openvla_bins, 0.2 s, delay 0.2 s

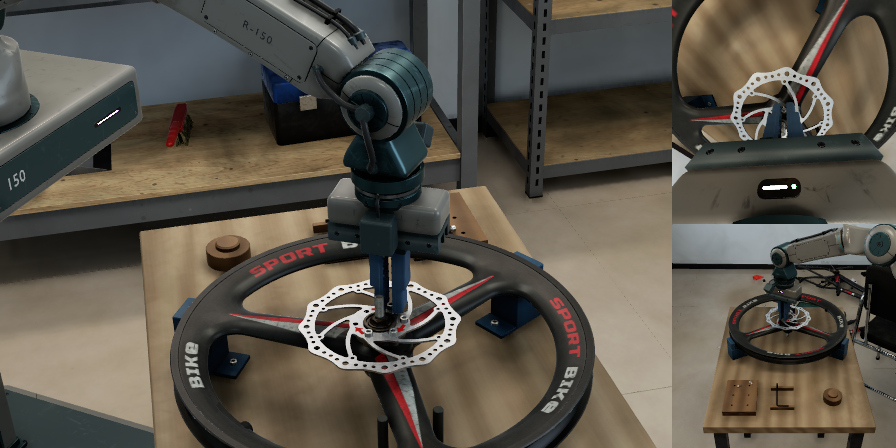R 55 74 1135, 5 86 51, 95 12 -29, 7. Camera 745, -5 -86 -50

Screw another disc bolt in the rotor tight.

128 128 128 130 160 146 52
